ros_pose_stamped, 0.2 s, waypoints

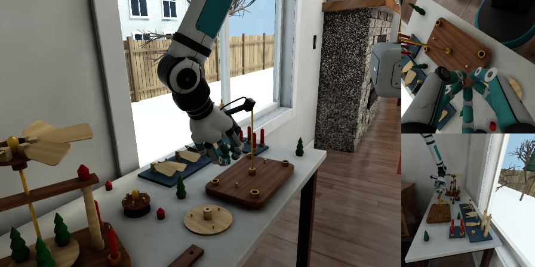R 459 166 154, -17 -51 -84, 45 72 -53, 21, tips 0 -19 146, 18 -5 147, 11 15 147, -11 15 147, -18 -5 147. Base. Camera 205 764 423, 46 -83 -31, -88 -46 -5
pose: {position: {x: 0.4588, y: 0.1662, z: 0.1541}, orientation: {x: -0.249, y: -0.927, z: 0.280, w: 0.017}}
gripper: {position: 0.0214}
thumb: {thumb_x: 0.0000, thumb_y: -0.0187, thumb_z: 0.1464}
index: {index_x: 0.0176, index_y: -0.0054, index_z: 0.1466}
middle: {middle_x: 0.0110, middle_y: 0.0153, middle_z: 0.1467}
ring: {ring_x: -0.0112, ring_y: 0.0149, ring_z: 0.1470}
little: {little_x: -0.0178, little_y: -0.0053, little_z: 0.1466}
base: {forward: 0.0000, left: 0.0000, turn_left: 0.000}

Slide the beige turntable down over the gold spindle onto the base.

pose: {position: {x: 0.4735, y: 0.2066, z: 0.1117}, orientation: {x: -0.284, y: -0.900, z: 0.326, w: -0.061}}
gripper: {position: 0.0217}
thumb: {thumb_x: 0.0000, thumb_y: -0.0187, thumb_z: 0.1465}
index: {index_x: 0.0179, index_y: -0.0052, index_z: 0.1465}
middle: {middle_x: 0.0110, middle_y: 0.0154, middle_z: 0.1467}
ring: {ring_x: -0.0111, ring_y: 0.0150, ring_z: 0.1465}
little: {little_x: -0.0178, little_y: -0.0053, little_z: 0.1471}
base: {forward: 0.0000, left: -0.0001, turn_left: 0.000}
